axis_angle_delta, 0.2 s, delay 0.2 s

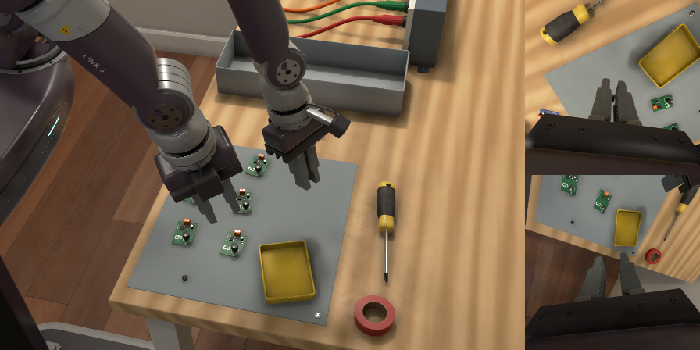R 409 25 214, 18 16 -97, 80 56 24, 24. L 498 205 106, 22 -6 -97, -55 -83 -7, 11. Camera 621 -530 890, -18 67 -72, 97 24 -2

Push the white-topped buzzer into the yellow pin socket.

right position: 0.0 0.1 1.1; rotation: -0.07 -0.61 0.79 22.0
left position: -1.7 -1.1 3.6; rotation: 0.47 -0.18 -0.86 11.2; gripper: 0.8
